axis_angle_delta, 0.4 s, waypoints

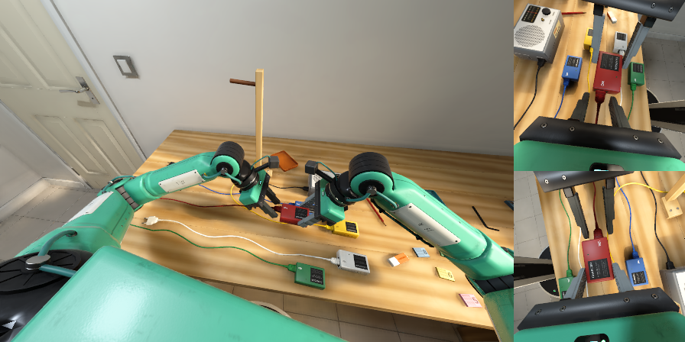R 421 -22 138, -3 44 -90, 100 7 0, 49. L 424 65 127, 4 -61 -79, -100 -7 0, 38. Camera 132 25 571, 67 22 -71, 31 -95 0

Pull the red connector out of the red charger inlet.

right position: 0.0 0.0 0.0; rotation: 1.00 -0.03 -0.03 0.1; gripper: 3.7
left position: -0.1 -0.1 -0.2; rotation: -0.33 -0.83 -0.44 0.1; gripper: 3.3
